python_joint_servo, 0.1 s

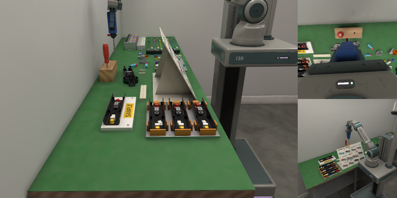R joints 90 50 -19 58 18 66 -21, -43 -681 290, 1 -14 -99, -100 -5 0, 42. Torso joints 611. Base. Camera 1287 -482 446, -91 -1 -40, 0 100 -1
arm.servo_j([1.574, 0.881, -0.332, 1.012, 0.313, 1.157, -0.363])
arm.gripper.move(0.042)
torso.move(0.611)
base.move(0.000, 0.000, 0.000)

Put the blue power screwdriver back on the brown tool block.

arm.servo_j([1.644, 1.020, -0.327, 0.826, 0.335, 1.191, -0.347])
arm.gripper.move(0.032)
